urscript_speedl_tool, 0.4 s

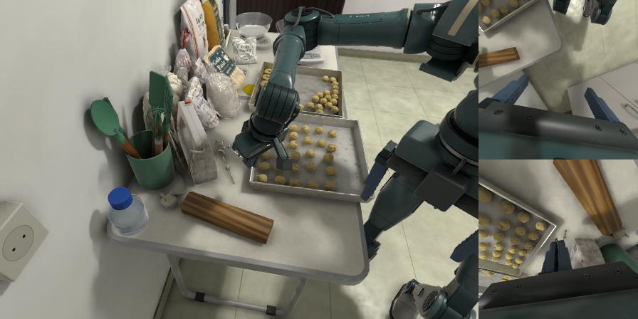R 36 490 457, -16 96 22, -79 2 -62, 4. L 228 314 195, 0 100 0, 69 0 -73, 110. Camera 1323, 1 73 69, 100 -1 0

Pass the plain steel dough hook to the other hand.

speedl(in_tool([0.019, -0.054, -0.053, -0.15, 0.43, -0.54]), a=5) # right
rq_move(255) # right
speedl(in_tool([0.000, 0.000, 0.000, 0.00, 0.00, 0.00]), a=5) # left
rq_move(0) # left
